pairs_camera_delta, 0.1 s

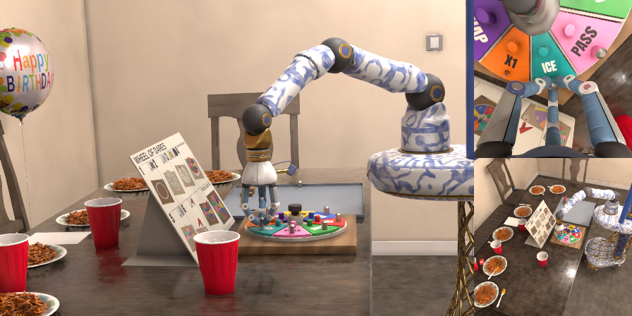R 61 153 1916, 5 99 15, -14 16 -98, 9, tips 0 -12 146, 11 6 146, -11 6 145. Base. Camera 1292, -5 -99 -16

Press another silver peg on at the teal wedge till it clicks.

position x=+0 y=+5 z=+1 rotation rx=+0.0 ry=+0.0 rz=+0.1 grip=-1 thumb thumb_x=+0 thumb_y=+19 thumb_z=-11 index index_x=-24 index_y=-14 index_z=-18 middle middle_x=+24 middle_y=-12 middle_z=-17 | base forward=+0 left=+0 turn_left=+0.0
